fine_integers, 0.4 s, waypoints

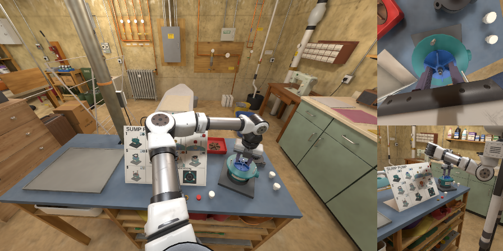R 655 -266 129, 0 0 -100, -40 -92 0, 39. Base. Camera 258 0 628, 82 -1 -57, -1 -100 0
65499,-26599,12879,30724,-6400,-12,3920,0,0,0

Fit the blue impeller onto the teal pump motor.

65588,-26601,12877,30702,-6523,-40,5420,8,-1,0
